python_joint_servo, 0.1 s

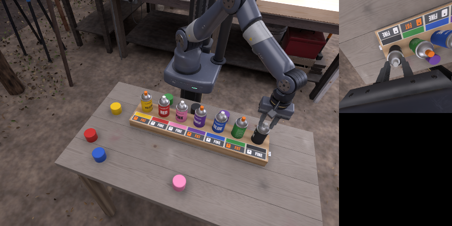R joints -54 47 66 0 67 54, 377 441 152, 0 -1 -100, 1 -100 1, 32. Torso joints 553. Base. Camera 1019 262 820, -62 -23 -75, -37 93 2
arm.servo_j([-0.948, 0.823, 1.159, -0.004, 1.164, 0.945])
arm.gripper.move(0.032)
torso.move(0.553)
base.move(0.000, 0.000, 0.000)

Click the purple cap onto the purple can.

arm.servo_j([-0.946, 0.818, 1.159, -0.004, 1.168, 0.943])
